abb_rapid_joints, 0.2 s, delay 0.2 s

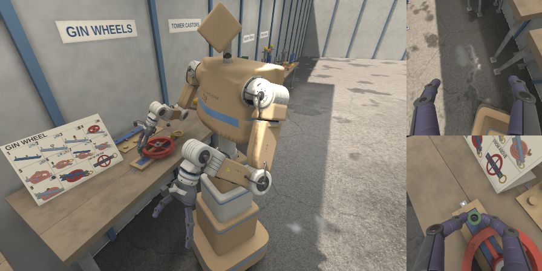R joints 17 18 -37 120 13 -97 120, 440 -203 106, 56 -4 -83, -7 -100 0, 19, tips 0 -18 145, 0 17 146. L joints 19 17 -5 119 17 -107 100, 462 375 163, 51 19 -84, 34 -94 0, 126, tips 0 75 146, 0 -74 147. Torso joints 589. Base. Camera 527 735 678, -39 -77 -51, -88 48 -4
T_ROB_R: MoveAbsJ [17.3,18.1,-36.7,120.0,13.1,-97.1,120.2], vmax, fine, tool0;
T_ROB_R: g_MoveTo 18.8;
T_ROB_R: Set_thumb [0.0,-18.0,145.4];
T_ROB_R: Set_index [0.0,17.4,145.8];
T_ROB_L: MoveAbsJ [18.9,17.3,-5.5,119.3,16.9,-106.8,99.7], vmax, fine, tool0;
T_ROB_L: g_MoveTo 126.1;
T_ROB_L: Set_thumb [0.0,74.6,146.0];
T_ROB_L: Set_index [0.0,-74.0,146.6];
Set_torso [589.0];
Set_base [0.0,0.0,0.0];

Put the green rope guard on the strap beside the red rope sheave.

T_ROB_R: MoveAbsJ [16.4,18.4,-37.1,119.0,13.3,-95.1,120.6], vmax, fine, tool0;
T_ROB_R: g_MoveTo 4.1;
T_ROB_R: Set_thumb [0.0,-2.8,139.2];
T_ROB_R: Set_index [0.0,-5.0,135.8];
T_ROB_L: Set_index [0.0,-74.1,146.5];
